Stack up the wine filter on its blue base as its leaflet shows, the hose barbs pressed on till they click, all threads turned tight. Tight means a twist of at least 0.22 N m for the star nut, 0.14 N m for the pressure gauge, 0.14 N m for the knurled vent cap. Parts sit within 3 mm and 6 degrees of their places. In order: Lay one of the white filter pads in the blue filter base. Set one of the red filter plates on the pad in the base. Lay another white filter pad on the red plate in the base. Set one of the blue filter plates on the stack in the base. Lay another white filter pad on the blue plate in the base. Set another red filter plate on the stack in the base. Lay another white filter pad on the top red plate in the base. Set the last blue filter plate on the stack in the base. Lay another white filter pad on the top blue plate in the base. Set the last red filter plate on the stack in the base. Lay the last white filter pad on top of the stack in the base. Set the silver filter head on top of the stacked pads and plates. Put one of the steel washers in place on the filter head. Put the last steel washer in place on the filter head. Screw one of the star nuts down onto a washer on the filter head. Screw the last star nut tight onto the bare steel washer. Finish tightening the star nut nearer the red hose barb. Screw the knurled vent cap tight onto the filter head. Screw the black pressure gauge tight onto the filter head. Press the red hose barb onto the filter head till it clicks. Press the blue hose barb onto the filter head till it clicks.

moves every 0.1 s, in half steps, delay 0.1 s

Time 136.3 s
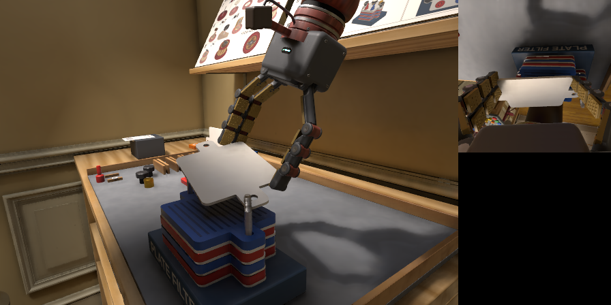C513 R509525343457590504541524412119e495369325

Re470542588
Re470542588
Re471544590
Re498510493
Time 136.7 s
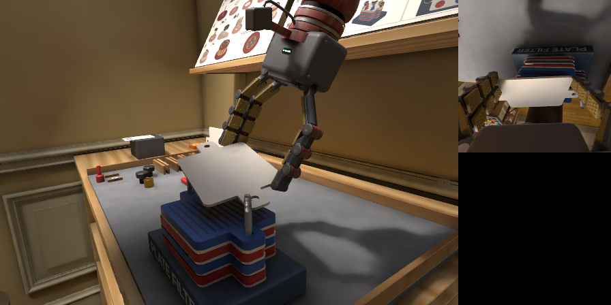C513 R510525343457590504542524412119e495369325

Re498510493
R499494499501500499500
R504478501507498493500
R509458505515496486500
R512444508523496477500
R510442506525498472500
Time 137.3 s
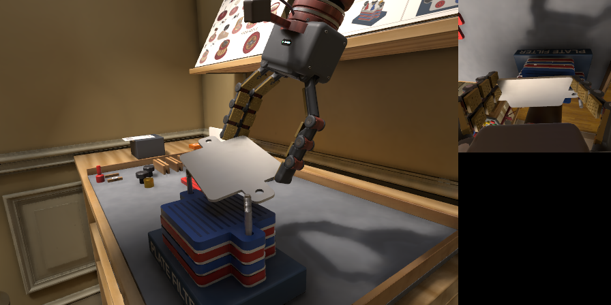C513 R511522344461592508544526414119e494363323

R507450504526502467500
R504460504525506466500
R503472500521506468500
R503478500517504472500
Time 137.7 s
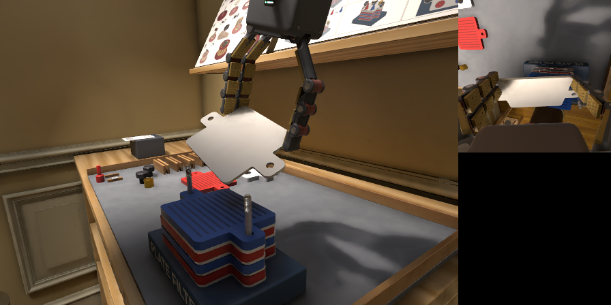C513 R513512345483596524550529418119e487348317

R501482499514504475500
R500484500511504475500
R500486500508504475500
R500486500508504475500e479496497
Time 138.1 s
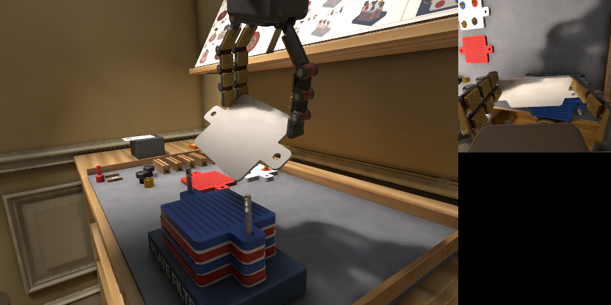C513 R513508345504594534553527419119e483342314

R501486499505504473500e467502498
R500490497502504470500e455506503
R501488499498506469500e451506510
R500492497493506472500e452508519
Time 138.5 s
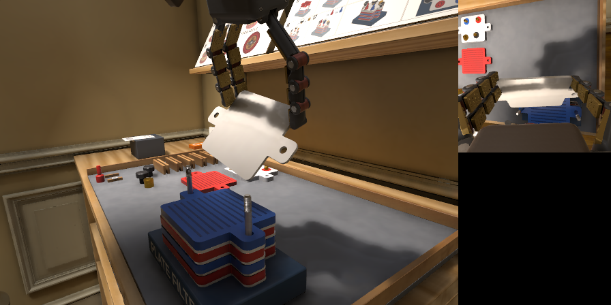C513 R514507345520591536555520419119e477342314

R501494496485506478500e455506527
R503496497482506484500
R503496497482506487500e470506527
R501498496487504491500
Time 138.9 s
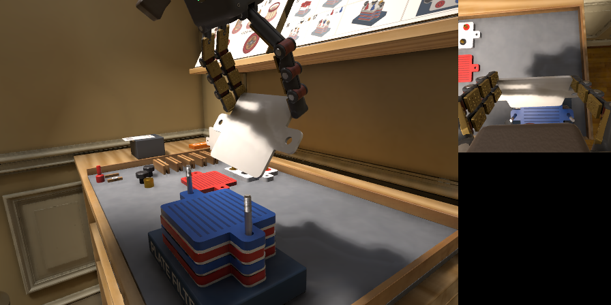C513 R514506345536589527553504415119e467342318

R497500495491502495500
R498494496496502496500
R498498496
hold
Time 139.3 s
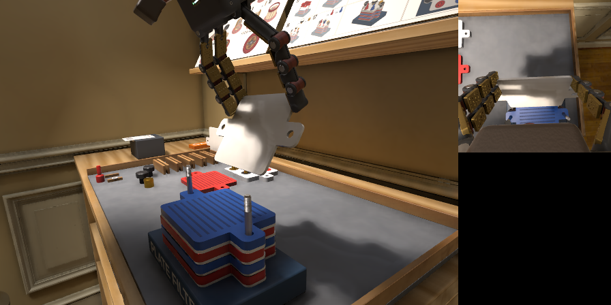C513 R514506345541589519551495414119e464342321

hold
hold
hold
R498502496495500512500
R497510495489500525500
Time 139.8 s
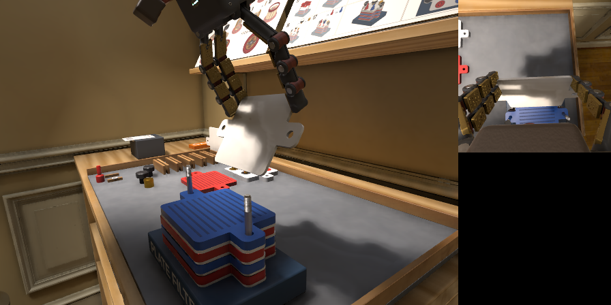C513 R514506345541589519551495414119e464343321

R498516493481500539500
R494522492475500550500
R494524492471500557500
R491526492471500560500
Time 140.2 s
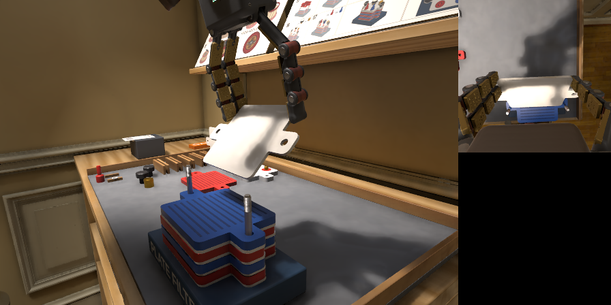C513 R513510344518598508552498415119e466344322

R491530489470500559500
R489536488469500556500
R491538486469500547500
R492534488471498539500
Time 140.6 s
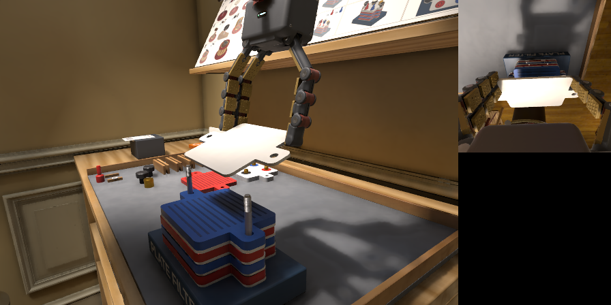C513 R512516343476596488552502415119e479359328

R492532491480498525500
R494530495489498512500
R496518496
R497504497500500500500
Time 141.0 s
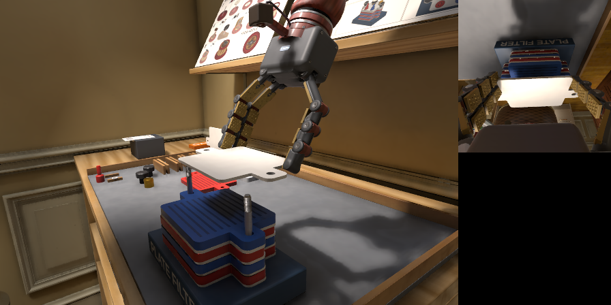C513 R511524341458587474553500415119e487376334

hold
hold
R500498497
hold
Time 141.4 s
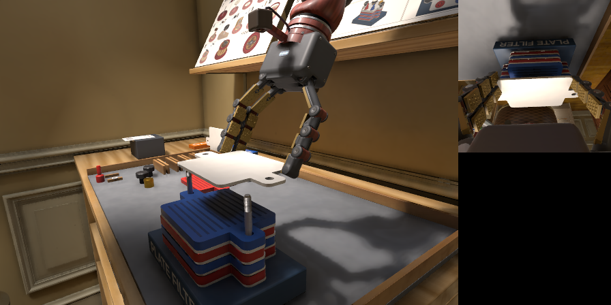C513 R510525341458587474553500415119e487377334

R491498492
R476500482
R467502476
R467502476
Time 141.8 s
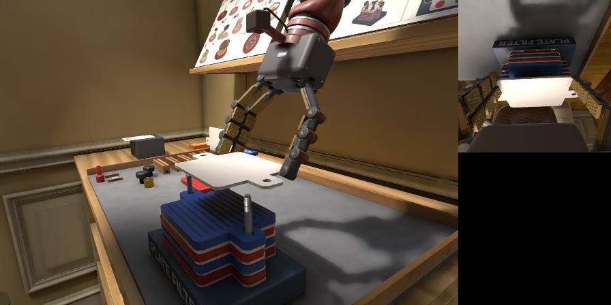C513 R508525340458587474553500415119e487375333

R478500483
R490500491
hold
hold
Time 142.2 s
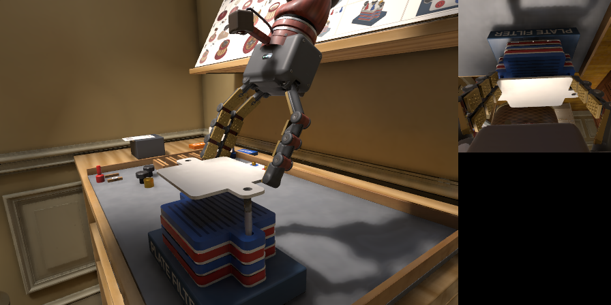C513 R504526337458587474553500415119e486374333

hold
hold
R497502497499500499500
R498506496
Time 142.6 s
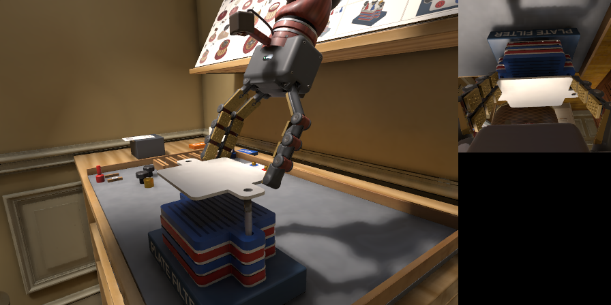C513 R504526337458587474553500415119e486374333

R498508496
R500506497
R499506499
R499508499
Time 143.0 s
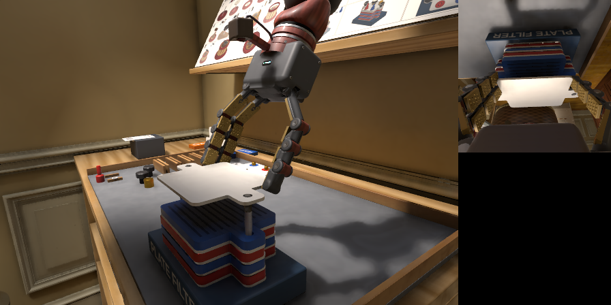C513 R504528337458587473553499415119e487376334

R497508497
R498506496501500499500
R500504497504500496500
R500504497505500494500
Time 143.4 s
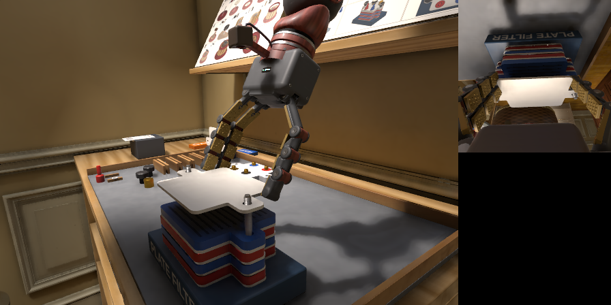C513 R504530337458587473553499415119e488377334

R500504497506500490500
R497500497505500491500
R499498499
hold
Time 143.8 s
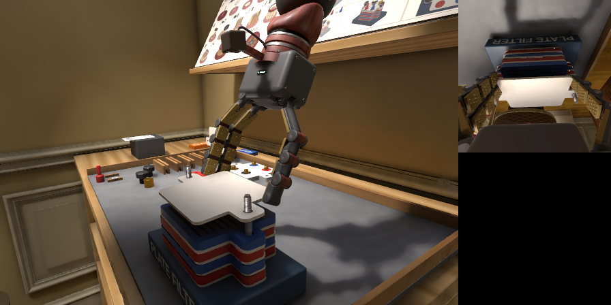C513 R504531337463590476553499415119e487375333

R500498497
hold
R498498496503500497500
R498502496507500493500
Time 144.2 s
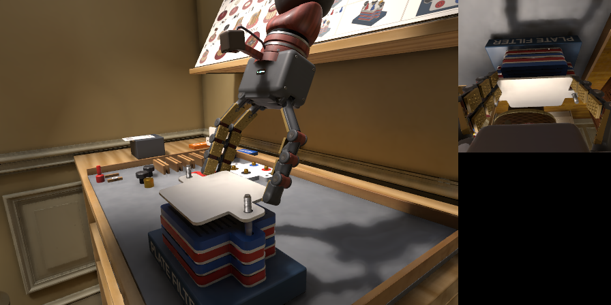C513 R504531337463590476553499415119e487375333

R497504497506500490500
R497508497506500490500
R499506499
hold
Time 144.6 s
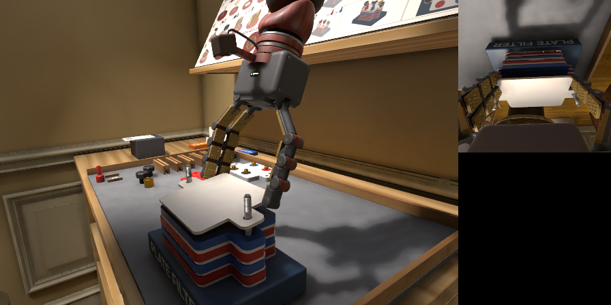C513 R504533337469593480553499415119e486373332

hold
R500498497
hold
hold
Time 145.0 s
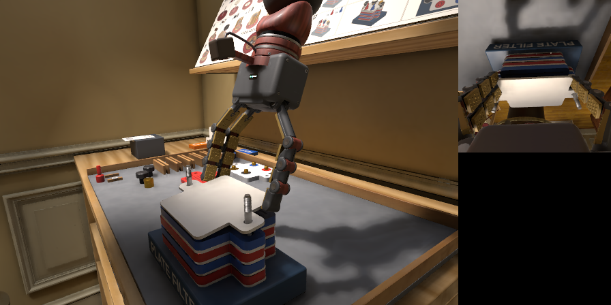C513 R504534337470593480553499415119e486373332

R500496497500500500513
hold
hold
hold
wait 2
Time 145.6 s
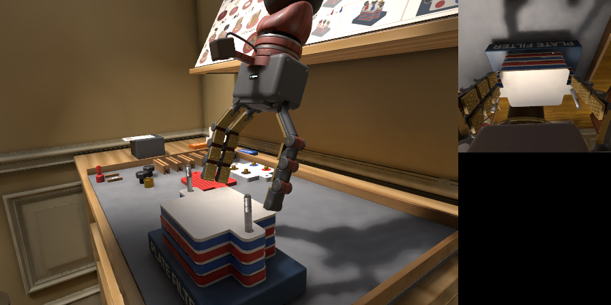C513 R504534337470593480553499415126e486373332

hold
R497498497
hold
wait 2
R504476504501500499500
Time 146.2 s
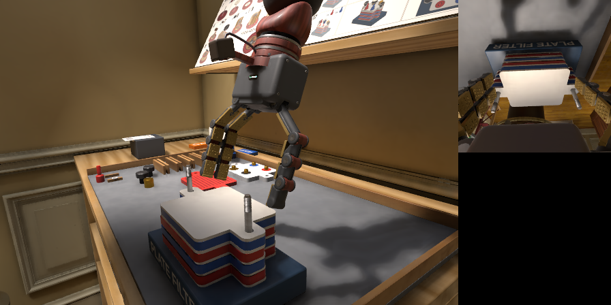C513 R504534337470593480553499415132e486373332

R509458516
R504468546504500496500
R490494574505500494500
R485514596505500491500
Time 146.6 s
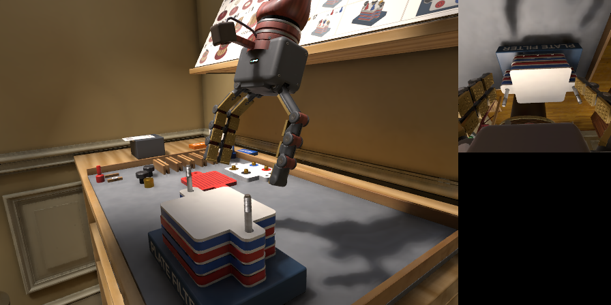C513 R505529344472594482553500415132e483369333

R484518606506500490500
R482520607508500488500
R482518605509500490500
R482518602509500490500
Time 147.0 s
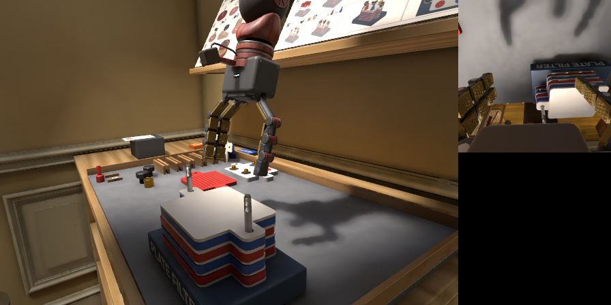C513 R502534368480597486553499415132e476373349

R484518603509500490500
R485518604509500490500
R484518606509500490500
R484518606509500490500
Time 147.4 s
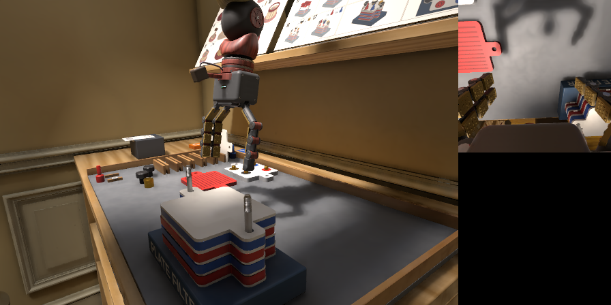C513 R499537388486598490553499415132e471377358

R484518606511500488500
R484518603511500488500
R484516603509500490500
R486516597508500491500
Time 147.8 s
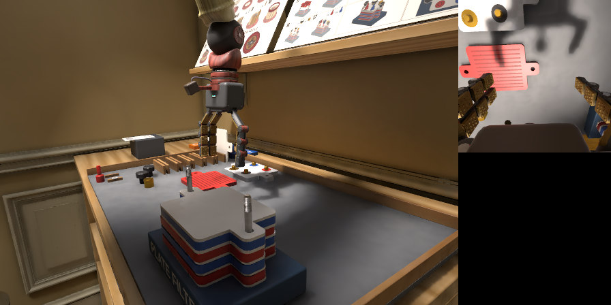C513 R496542413494600495553499415132e462385371

R487514587508500491500
R490510566507500493500
R493506544507500495500
R497500521
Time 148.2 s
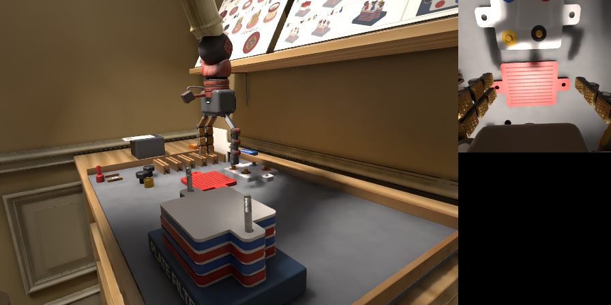C513 R494545427499600498553499415132e458390376

hold
R500496497501500499500
hold
hold
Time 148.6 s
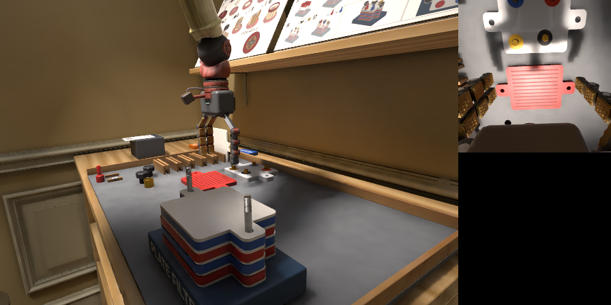C513 R494545429500600500553500415132e457391377

R497520497
R498542496
R498548496
R501536499
